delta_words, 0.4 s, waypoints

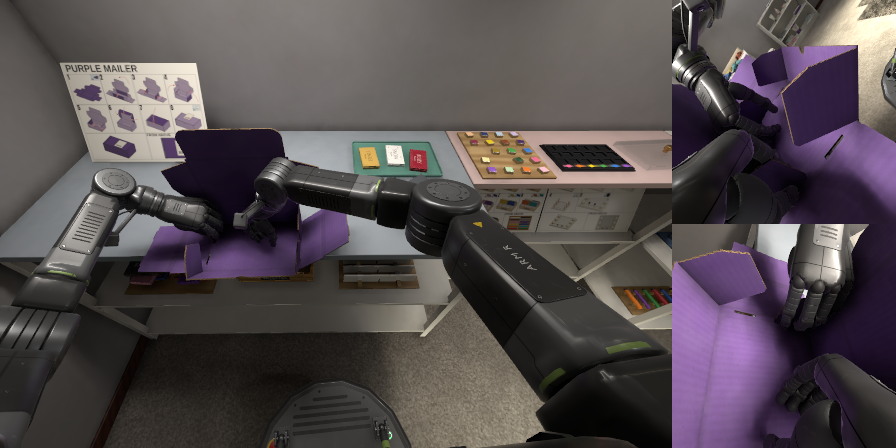R -183 540 388, 14 98 -13, -87 18 46, 31, tips 15 22 125, 21 68 124, 4 68 124, -12 72 122, -27 75 109. L -327 540 410, 19 95 24, -98 16 14, 0, tips 20 -46 122, 24 -58 126, 3 -54 125, -12 -52 121, -26 -50 109. Base. Head -5 47. Camera 1339, 0 77 63, 100 -1 0

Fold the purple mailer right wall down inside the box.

R right 12 down 11 away 10 cw 1 tipright 1 open 8t500500500i500508502m500508503r500501500l500499500 L right 8 down 13 away 11 tipnear 1 cw 2t500478489i496518492m501508496r499501500l500501499 B500500501
